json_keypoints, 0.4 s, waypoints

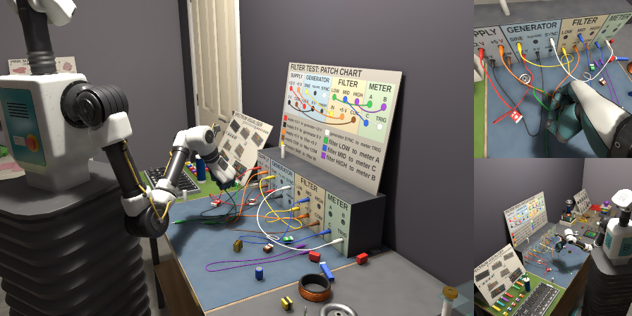R 391 -286 139, 29 44 -85, 24 -89 -38, 0, tips 18 35 106, 21 48 107, 7 44 68, -10 41 60, -22 41 55. Base. Camera -617 -922 637, 83 47 -32, 48 -88 -3
{"arm": {"points": [356.6, -338.4, 241.6, 388.8, -276.9, 143.3, 393.7, -294.8, 135.7], "thumb": [17.7, 35.4, 106.2], "index": [20.5, 47.9, 107.4], "middle": [6.5, 44.2, 67.8], "ring": [-10.4, 41.2, 60.4], "little": [-21.6, 40.5, 54.8]}, "base": [0.0, 0.0, 0.000]}

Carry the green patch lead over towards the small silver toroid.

{"arm": {"points": [378.2, -346.9, 221.7, 421.4, -302.8, 118.4, 420.1, -321.6, 111.7], "thumb": [17.7, 38.2, 105.1], "index": [20.6, 45.0, 105.3], "middle": [6.5, 44.2, 67.2], "ring": [-9.9, 41.5, 60.0], "little": [-21.6, 40.6, 53.8]}}
